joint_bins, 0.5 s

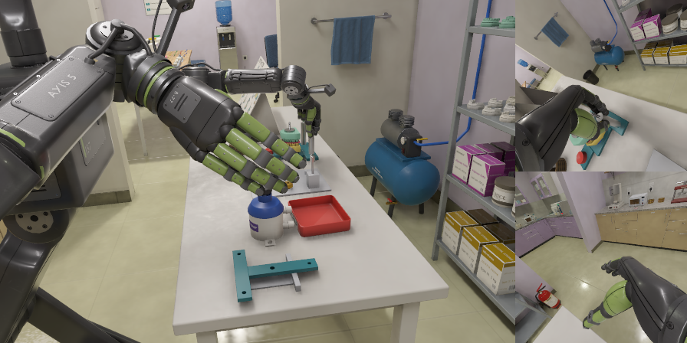R joints 92 80 -60 142 54 -106 141, 418 -345 328, 73 18 -66, 24 -97 0, 96, tips 15 -12 123, 21 106 124, 4 106 125, -13 107 122, -28 104 102. L joints 78 36 -75 63 38 -86 81, 652 370 97, 2 6 -100, -57 -82 -6, 9, tips 15 -34 124, 24 -56 125, 6 -60 125, -10 -43 56, -22 -42 50. Torso joints 436. Base. Camera 355 -784 497, 9 91 -41, 99 -13 -6

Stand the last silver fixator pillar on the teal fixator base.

128 128 128 128 128 128 128 255 128 128 128 128 128 128 128 128 128 128 128 128 128 128 128 127 127 128 128 127 128 129 0 127 131 129 129 127 129 128 126 129 128 128 129 128 128 129 128 128 128 128
